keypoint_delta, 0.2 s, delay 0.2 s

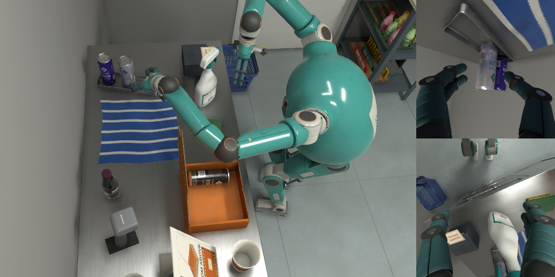R 211 1131 1035, 0 100 0, -22 0 -97, 126, tips 0 -75 146, 12 74 147, -12 74 147. L -183 1188 1004, -51 60 62, -73 8 -68, 67, tips 0 43 146, 12 -41 147, -12 -41 147. Base. Camera 1307, 6 85 53, 100 -7 0

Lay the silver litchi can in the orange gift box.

R500500500 L480526511491464526494476510t500500500i500500500m500500500
